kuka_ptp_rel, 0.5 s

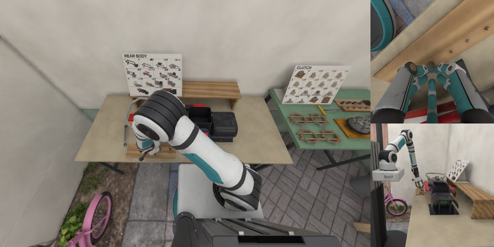R joints -63 45 115 -60 21 120, 355 401 60, 34 -1 -94, 94 -1 34, 21, tips 0 -19 146, 17 -6 146, 11 15 146, -11 15 146, -18 -6 146. Torso joints 713. Base. Head 0 57. Camera 11 190 906, 54 0 -84, 0 -100 0

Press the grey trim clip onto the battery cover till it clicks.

PTP_REL {A1 0.17, A2 0.63, A3 -0.36, A4 -0.67, A5 -0.18, A6 0.55}
GRIP(25.2)
